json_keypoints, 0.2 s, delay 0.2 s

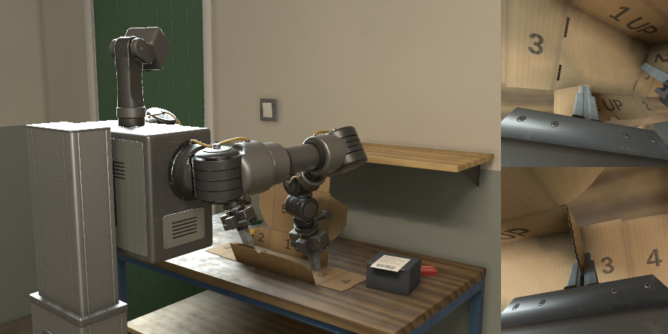R 608 -114 17, 35 1 -94, 3 -100 0, 3. L 532 80 53, 18 -33 -93, -1 -94 34, 0. Base. Camera -758 -1097 598, 73 66 -17, 67 -74 -1
{"right": {"points": [566.1, -115.4, 129.7, 608.1, -103.0, 17.4, 608.7, -125.7, 17.4]}, "left": {"points": [511.1, 119.6, 164.3, 532.2, 70.1, 56.6, 532.3, 88.9, 49.8]}, "base": [0.0, 0.0, 0.000]}

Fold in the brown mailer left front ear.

{"right": {"points": [567.8, -115.5, 111.7, 607.6, -103.0, -1.5, 608.3, -126.1, -1.4]}, "left": {"points": [499.8, 108.8, 162.2, 520.4, 58.9, 54.5, 520.5, 78.1, 47.6]}, "base": [0.1, 0.0, 0.000]}
